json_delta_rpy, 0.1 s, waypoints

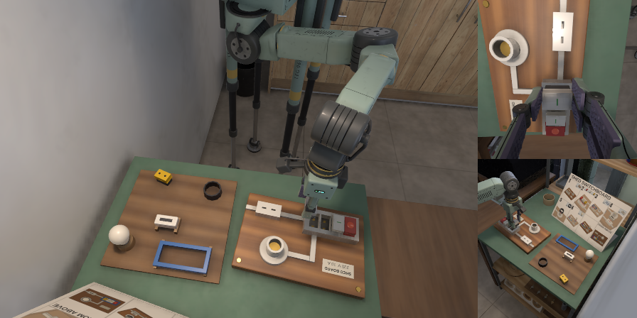R 610 358 906, 0 -1 -100, -96 -29 0, 39. Base. Camera 947 376 1476, -52 -30 -80, -49 87 -1

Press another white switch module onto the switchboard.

{"arm": {"position": {"x": -7.2, "y": 31.0, "z": -6.3}, "rotation": {"roll": 0.2, "pitch": -0.2, "yaw": 1.8}, "grip": 0.00}, "base": {"forward": -0.6, "left": 0.3, "turn_left": 0.0}}
